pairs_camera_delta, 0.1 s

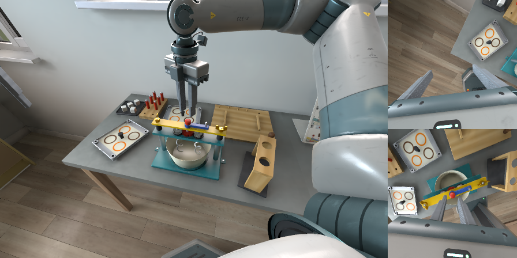R -23 -67 494, 0 72 69, 74 47 -48, 35. L -592 -63 428, 0 72 70, 93 -26 27, 128. Base. Head -22 44. Camera 566, 0 -72 -70

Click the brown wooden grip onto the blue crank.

R: position x=+0 y=+0 z=+0 rotation rx=+0.1 ry=+0.0 rz=+0.0 | L: position x=+0 y=+0 z=+0 | base forward=+0 left=+1 turn_left=-0.4 | head pan=+0.1 tilt=+0.0
